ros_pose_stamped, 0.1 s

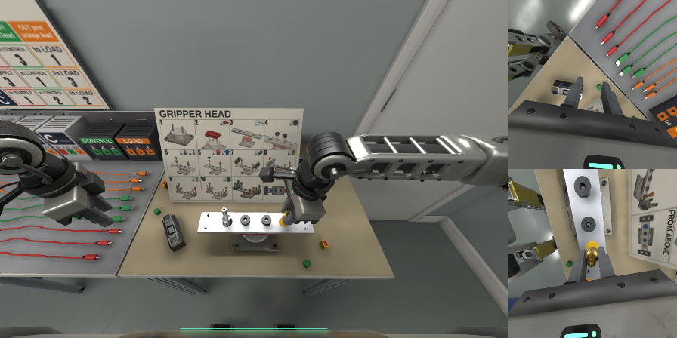R 311 -85 963, -1 17 -99, 100 7 0, 21. L 301 350 990, 0 0 -100, 84 54 0, 34. Base. Head 0 49. Camera 118 0 1360, 66 0 -75, 0 -100 0
right_pose: {position: {x: 0.3111, y: -0.0847, z: 0.9627}, orientation: {x: -0.679, y: -0.729, z: -0.058, w: 0.063}}
right_gripper: {position: 0.0208}
left_pose: {position: {x: 0.3009, y: 0.3499, z: 0.9897}, orientation: {x: 0.478, y: 0.878, z: 0.000, w: 0.003}}
left_gripper: {position: 0.0341}
base: {forward: 0.0000, left: 0.0000, turn_left: 0.000}
head: {pan: 0.000, tilt: 0.851}

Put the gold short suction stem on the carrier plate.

right_pose: {position: {x: 0.3106, y: -0.0827, z: 0.9528}, orientation: {x: -0.679, y: -0.729, z: -0.059, w: 0.063}}
right_gripper: {position: 0.0000}
left_pose: {position: {x: 0.3011, y: 0.3497, z: 0.9897}, orientation: {x: 0.478, y: 0.878, z: 0.000, w: 0.003}}
head: {pan: 0.000, tilt: 0.850}
